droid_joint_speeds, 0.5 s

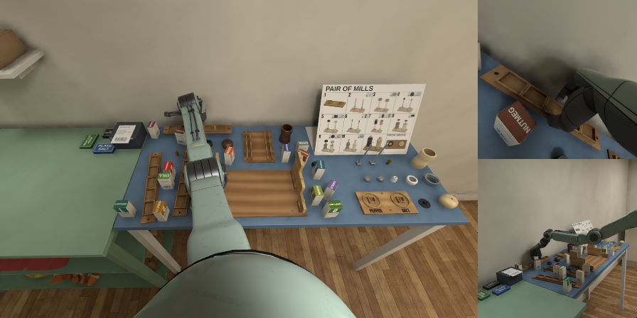R joints -20 55 41 -11 -58 17, 864 272 37, 3 1 -100, 99 10 3, 20, tips 19 29 149, 20 82 150, 8 53 80, -13 50 71. Torso joints 610. Base. Head 5 50. Camera 106 6 725, 64 5 -77, 8 -100 0

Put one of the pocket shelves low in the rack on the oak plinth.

[0.00, 0.00, -0.02, 0.00, 0.02, 0.00, 0.95, -0.001, -0.015, 0.004, -0.003, 0.012, 0.004, 0.000, 0.002, -0.008, 0.000, 0.002, -0.005, 0.031, 0.000, 0.000, 0.000, 0.00, 0.00]
